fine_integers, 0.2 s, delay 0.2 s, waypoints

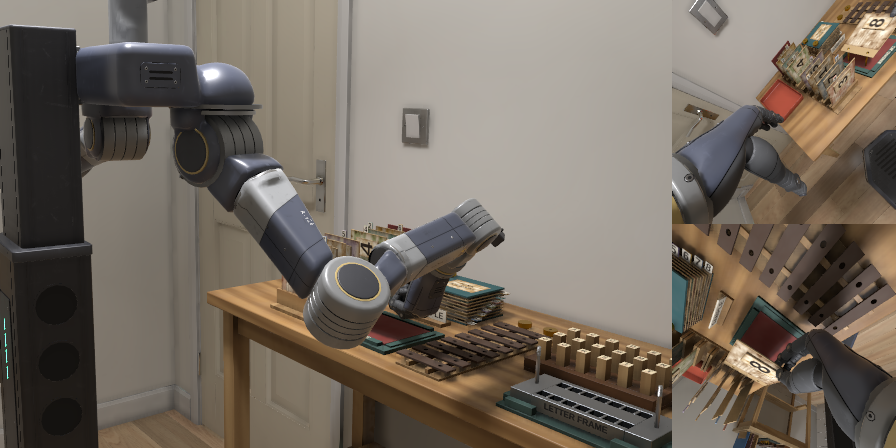R 437 -195 94, -6 98 -18, 3 -17 -98, 0, tips 15 44 123, 24 56 126, 6 56 125, -9 34 66, -21 39 53. L 307 276 259, -12 0 -99, -96 24 12, 96, tips 15 12 123, 21 -106 124, 4 -106 125, -13 -107 122, -28 -104 102. Base. Camera -396 -1170 443, 57 80 -18, 81 -58 2
43705,-19537,9414,-17463,-654,291,0,1516,4407,12298,2436,5600,12600,579,5586,12547,-916,3409,6632,-2085,3902,5318,30679,27553,25891,18812,-23908,-1104,9600,1508,1202,12308,2107,-10567,12423,400,-10621,12530,-1252,-10689,12155,-2812,-10438,10221,0,0,0

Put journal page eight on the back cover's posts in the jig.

43663,-19533,8448,-17457,-645,284,0,1890,6824,11117,2110,4233,12056,524,4135,11766,-925,3415,6648,-2059,3902,5355,30668,27552,25891,18839,-23930,-1158,9600,1508,1201,12308,2107,-10567,12423,400,-10620,12530,-1252,-10689,12154,-2812,-10438,10222,-56,30,0
